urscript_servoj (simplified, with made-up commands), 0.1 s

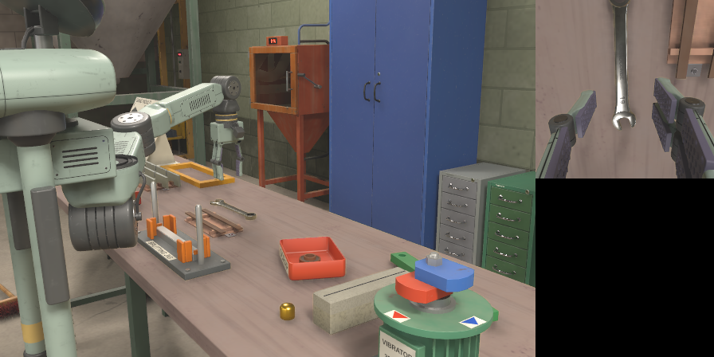R joints -67 105 86 48 81 103 108, 720 438 118, 0 0 -100, -100 2 0, 56. Torso joints 620. Base. Camera -36 -959 469, 52 82 -23, 84 -54 -2
servoj([-1.1641, 1.8402, 1.4987, 0.8442, 1.4107, 1.7989, 1.8797])
rq_move(135)
set_torso([0.620])
set_base([0.000, 0.000, 0.0000])

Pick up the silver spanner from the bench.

servoj([-1.1638, 1.8375, 1.4994, 0.8471, 1.4116, 1.7960, 1.8766])
rq_move(184)
